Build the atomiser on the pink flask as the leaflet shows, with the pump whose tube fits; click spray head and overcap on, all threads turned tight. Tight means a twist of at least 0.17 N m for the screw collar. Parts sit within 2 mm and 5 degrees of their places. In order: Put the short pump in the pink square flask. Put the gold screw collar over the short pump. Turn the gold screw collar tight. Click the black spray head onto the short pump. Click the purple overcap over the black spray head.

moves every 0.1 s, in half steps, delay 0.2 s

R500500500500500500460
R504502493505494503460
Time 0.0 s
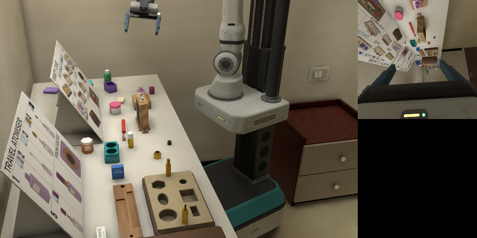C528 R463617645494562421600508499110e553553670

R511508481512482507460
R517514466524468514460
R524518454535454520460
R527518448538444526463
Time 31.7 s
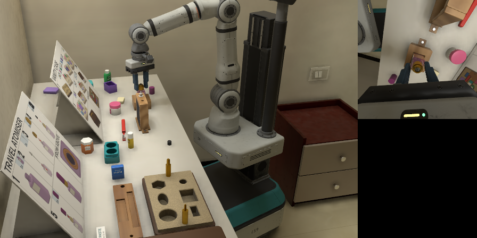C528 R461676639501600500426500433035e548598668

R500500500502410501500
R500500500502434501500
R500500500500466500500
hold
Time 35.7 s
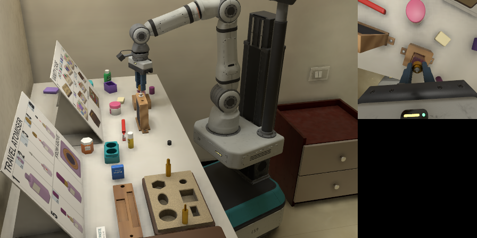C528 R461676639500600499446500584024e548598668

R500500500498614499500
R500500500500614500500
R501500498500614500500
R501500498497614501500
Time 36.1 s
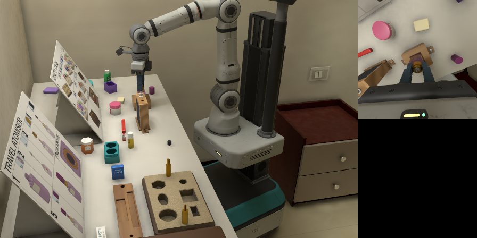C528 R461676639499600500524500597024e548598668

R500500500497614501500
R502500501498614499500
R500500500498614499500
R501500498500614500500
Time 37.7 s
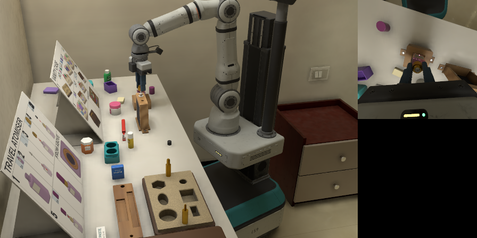C528 R461677639501600501555500417027e547598668

R500500500500498500500
R500498500500480500500
R500498500500456500500
R500500500500430500500
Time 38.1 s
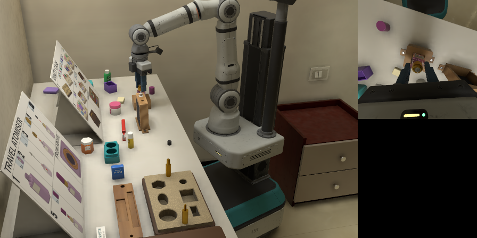C528 R461677639501600501557500418035e547598668

R500500500500410500500
R500500500500400500500
R500500500500398500500
R500500500500398500500
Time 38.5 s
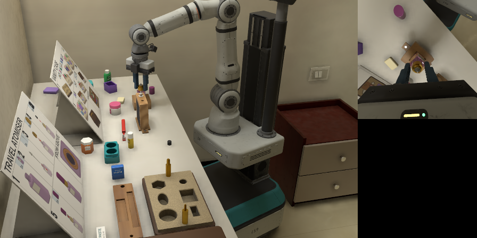C528 R461677639500600501591500457035e547598668

R500500500500398500500
R500500500500398500500
R500500500500398500500
R500500500500398500500
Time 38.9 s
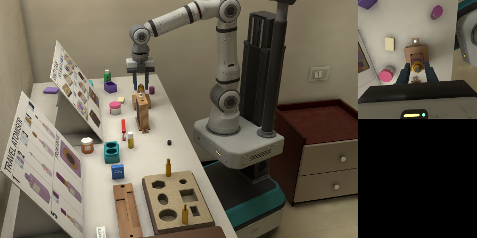C528 R461677639500600501596500528035e548598668

R500500500500398500500
R500500500500398500500
R500498500502400501500
R500498500502412501500
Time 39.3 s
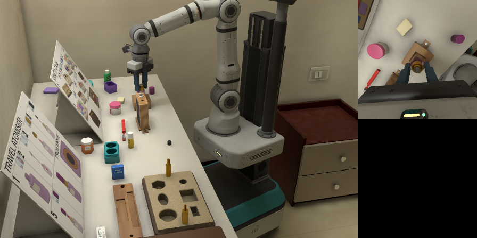C528 R461677639499600500545500589035e548598668

R501500498500428500500
R500500500500456500500
R500500500500482500500
hold
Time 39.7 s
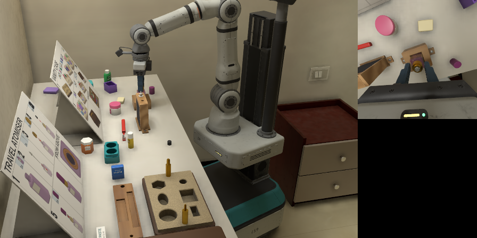C528 R461677639499600500497500600035e548598668

hold
R500500500500500500465
hold
hold
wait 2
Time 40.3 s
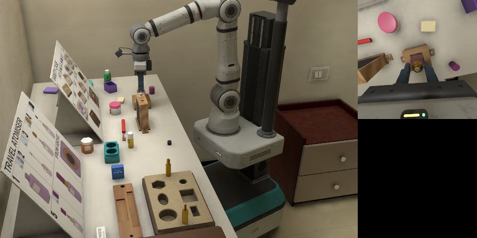C528 R461677639499600500494500600029e548598668

hold
R500500500500502500500
R500500500500522500500
R500500500500548500500
R500500500500576500500
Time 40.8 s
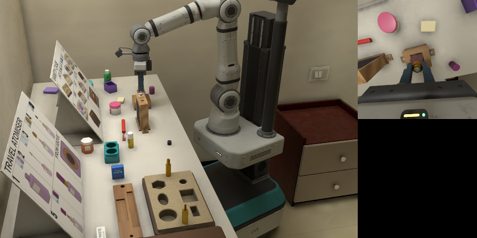C528 R461677639499600500494500600024e548598668

R500500500500596500500
R500500500498608499500
R500500500498610499500
R500500500500598500500
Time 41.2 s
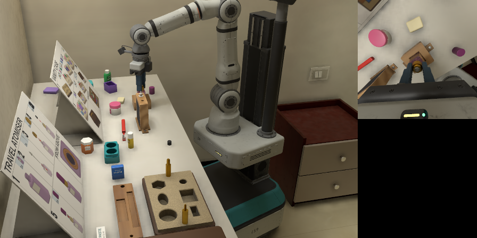C528 R461677639499600501550500587024e548598668

R500500500500578500500
R500500500500554500500
R500500500498534499500
R500500500500522500500
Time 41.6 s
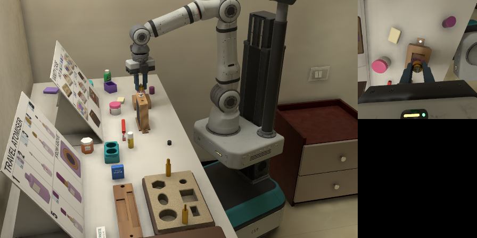C528 R461677639499600501590500544024e548598668

R500500500500520500500
R500500500500520500500
R500500500498520499500
R500500500500520500500
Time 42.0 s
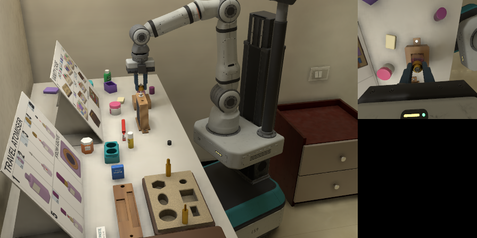C528 R461677639500600501597500525024e548598668

R500500500500520500500
R500500500500516500500
R500500500500500500500
hold
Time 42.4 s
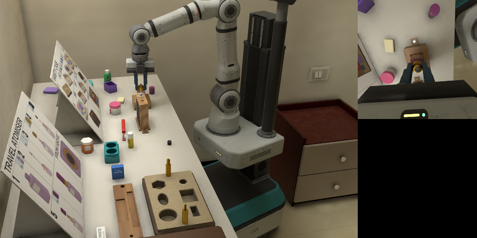C528 R461677639500600501599500510024e547598668

hold
hold
hold
R500500500500500500510
R500500500500500500508
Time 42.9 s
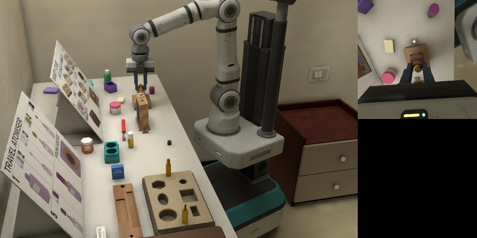C528 R461677639500600501599500512024e547598668

hold
hold
R500498500
R504482497500496500500
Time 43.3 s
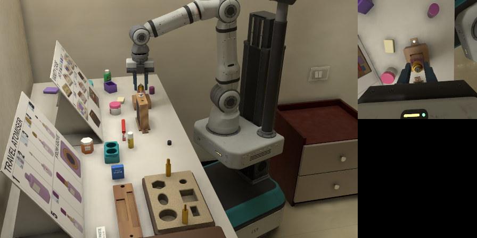C528 R461677639500600501599500512032e547598668

R507460492499490502500
R525448473498472503500
R549452445497452505500
R562464427495436509500
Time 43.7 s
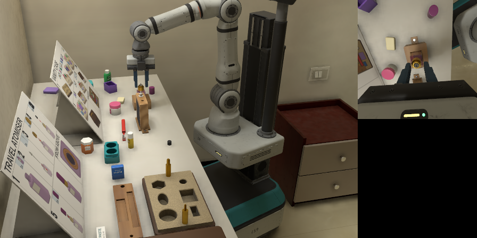C528 R462672638499600501599501517032e549598668

R563478425493430508500
R555488426495428509500
R550494427494428510500
R543496428496428511500
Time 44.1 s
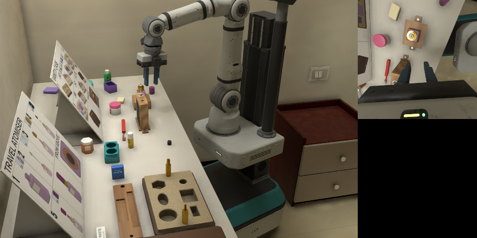C528 R475665622493600496577508563032e559598673

R539498430496430511500
R533498429498430512500
R530498430497430514500
R525500427498428515500
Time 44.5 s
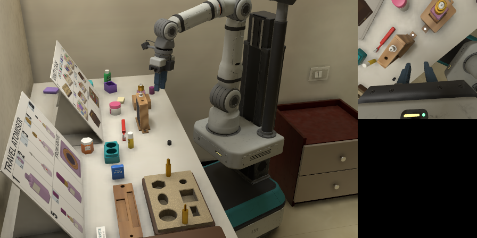C528 R484664608488599489536515592032e560598676

R521504425498430515500
R518506423499430518500
R516508422499430518500
R513512420501430519500
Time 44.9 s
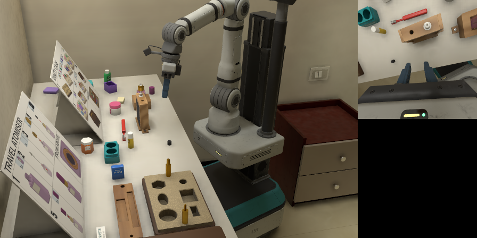C528 R488665594485597483492516598032e558598675

R508520415501432519500
R508532413500432521500
R506544412499432522500
R503562421500438521500
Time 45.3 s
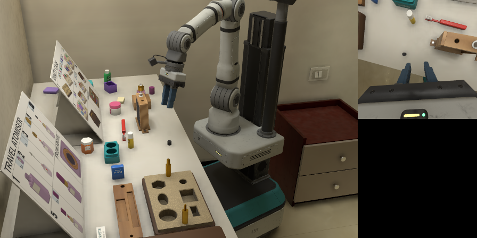C528 R491669575482595474439510578032e552597667

R501580436501448519500
R500578459500466512500
R500560479
R498532495
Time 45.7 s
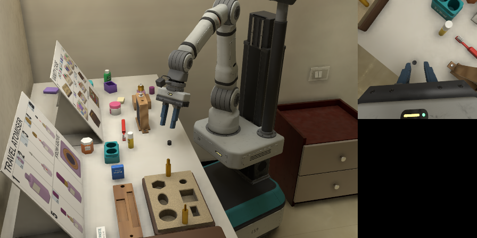C528 R491682562481593469415500552032e547598659

R500514500
hold
hold
hold
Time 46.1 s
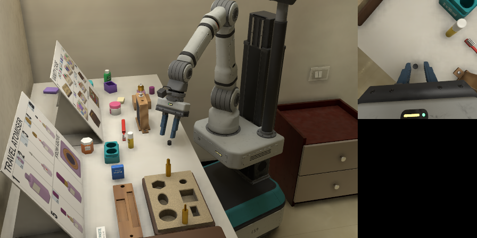C528 R491688561482593468413500549032e545599655

R500502500
R501504498
R502508497
R505508496
R505508496
R505506496
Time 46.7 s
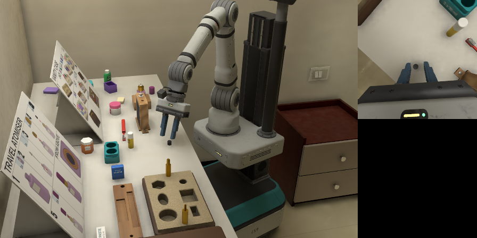C528 R491689560482593468413500550032e545599654

R502508497
R501510498
R500510500
R500510500
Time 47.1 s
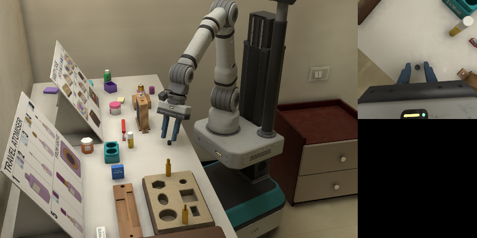C528 R492691559482593468413500550032e544599653

R500510500
R500510500
R500510500
R500508500
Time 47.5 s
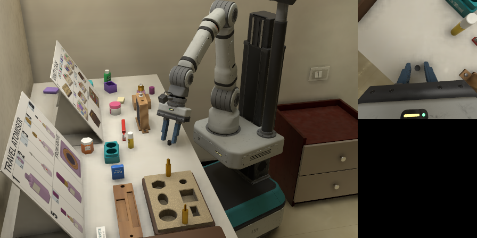C528 R492693559482593468413500550032e544599653

R500506500
hold
hold
hold
